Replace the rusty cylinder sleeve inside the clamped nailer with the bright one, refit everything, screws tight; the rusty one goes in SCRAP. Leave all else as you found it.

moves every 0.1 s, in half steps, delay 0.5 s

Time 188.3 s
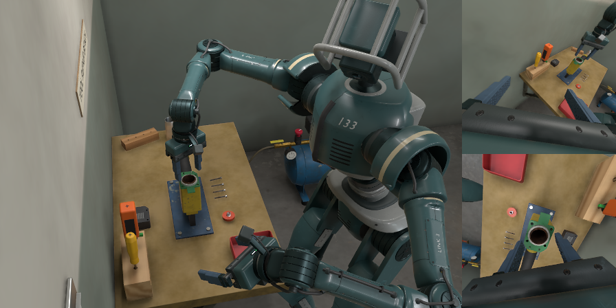C537 R465732531500600500425500434061e481673605 L491703428434550556565500576110e596706396

hold
R500500500500500500460
R500500500500500500460
R500500500500500500460
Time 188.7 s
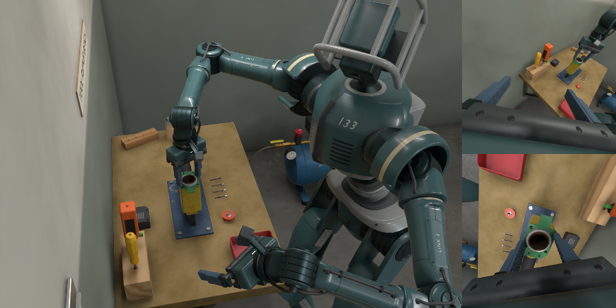C537 R465737532500600500425500434058e481675604 L490703428434550556565500576110e596706396

R500500500500500500490
R500500500500500500490
R500500500500500500490
hold
hold
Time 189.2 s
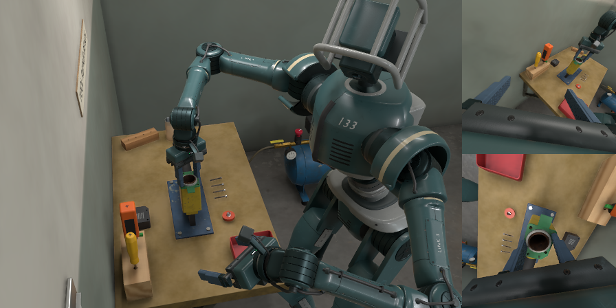C537 R465738531500600500425500434048e481675604 L491703428434550556565500576110e596706396

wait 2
R500492500
R500484500
R500476500
R500472500
R500472500
R500474500
R500484500
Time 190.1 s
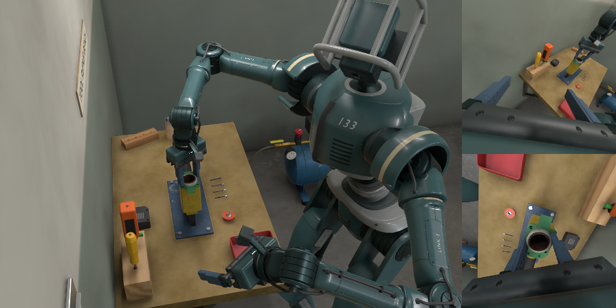C537 R465736532500600500425500434047e481674605 L490703428434550556565500576110e596706396

hold
hold
hold
hold
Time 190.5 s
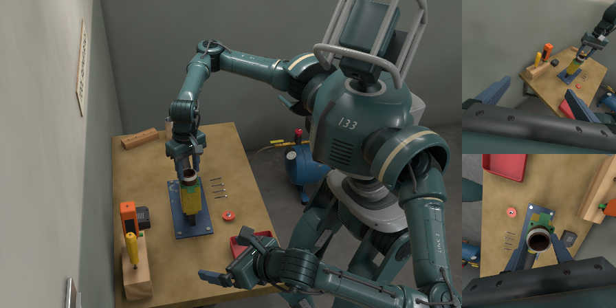C537 R465730532500600500425500434047e481673605 L490703428434550556565500576110e596706396

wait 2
R500486500 L496500513500502500464
R500470500 L493502531
R498458499 L488504557500504500500
R498450499 L482504580500506500500
R500446500 L477506597502508501500
R500446500e502472494 L476506608502508501500
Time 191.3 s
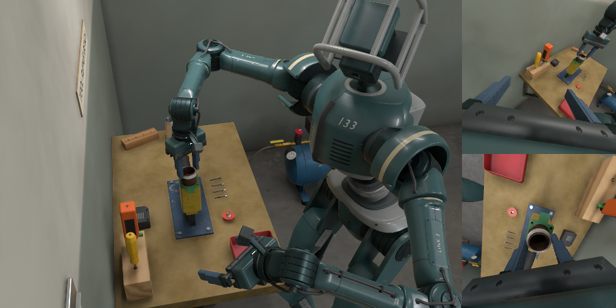C537 R465729532500600500425500434047e482672605 L490703429435550557566500576105e595706396

R500446500 L475506609500510500500
R500446500 L476504608500510500500
R500446500 L476506608500508500500
R498446499 L475506609500508500500
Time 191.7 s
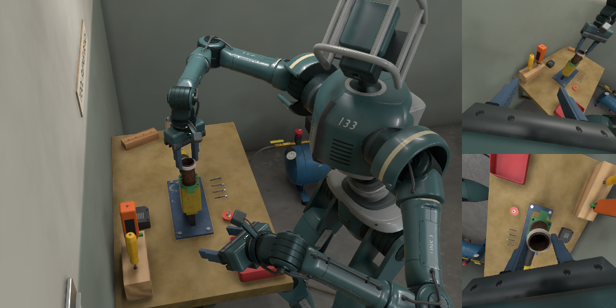C537 R465718532500600500425500434047e482669605 L486704445437550559569500573074e588709398

R500456500 L475506609500508500500e431504537
R500468500 L476506608500508500500
R500482500 L476506608500508500500
L476506608500510500500
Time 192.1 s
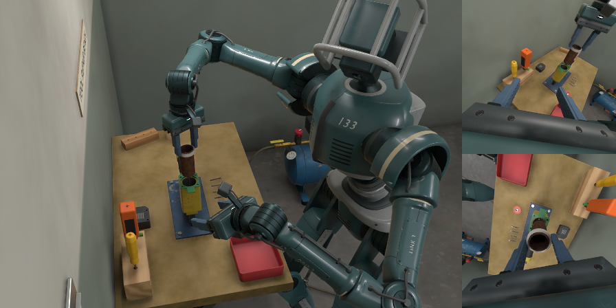C537 R465706532500600500425500434047e482663604 L481705469441550563573500568074e574712404

L476506608500510500500
L477504606502508501500
L476504599502506501500
L480504588500506500500
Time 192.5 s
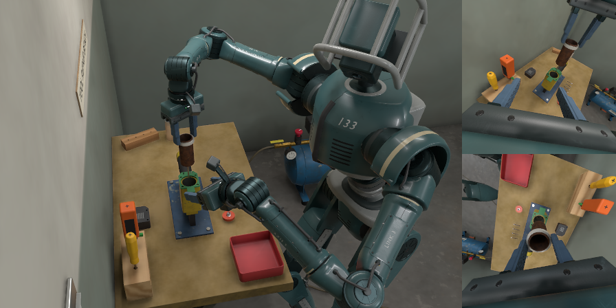C537 R465699531500600500425500434047e482661603 L476706493445550567577500563074e559713414

L487504563500506500500
L491502539
L495500517
hold
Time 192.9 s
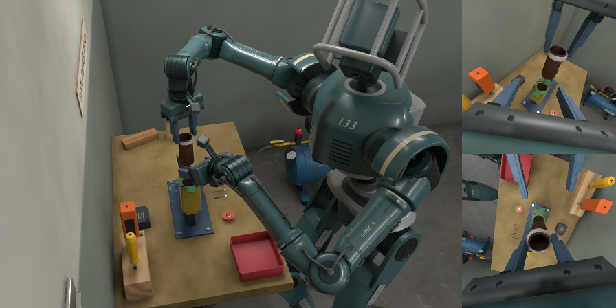C537 R465699532500600500425500434047e482661603 L470708516450549571581500558074e545713428

hold
hold
hold
hold
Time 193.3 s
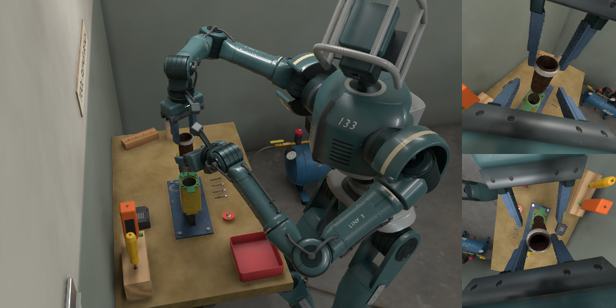C537 R465699532500600500425500434047e482661603 L468708526452550572583500556074e541712435

hold
L497508510
L492514521
L484520529
L480522534
L481520530
L485516523
L493510510
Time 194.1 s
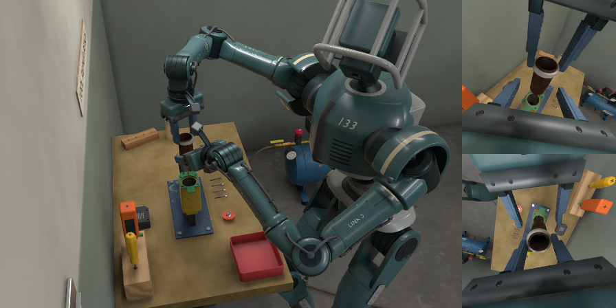C537 R465699531500600500425500434047e482661603 L468709528452549572583500556074e540713437

hold
hold
L500498500500500500460
L500498500500500500460
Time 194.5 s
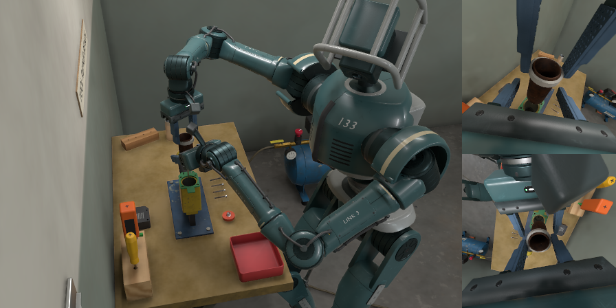C537 R465699532500600500425500434047e482661603 L464714534452550572583500556074e538714443

L500500500500500500460
L500500500500500500460
L500500500500500500460
L500500500500500500460
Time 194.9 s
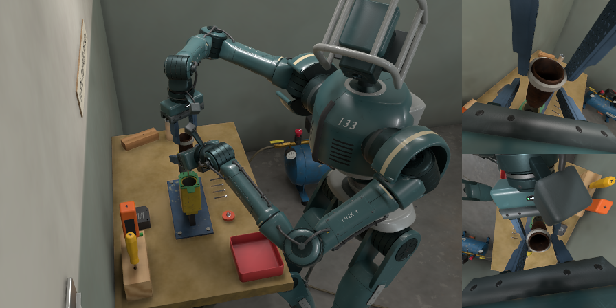C537 R465699531500600500425500434047e482661603 L463714535452550572583500556072e538714443

hold
hold
hold
hold
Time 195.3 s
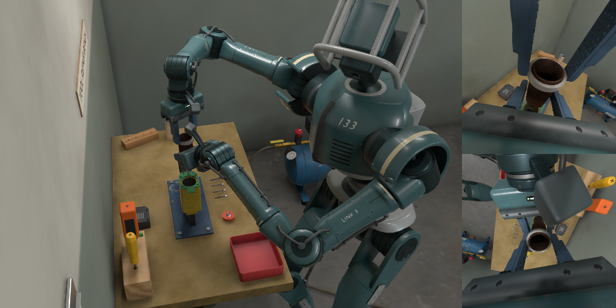C537 R465699532500600500425500434047e482661603 L463714535452550572583500556040e538714443

R500492500
R500484500
R500476500 L500502500
R500472500
R500472500
R500474500
R500478500
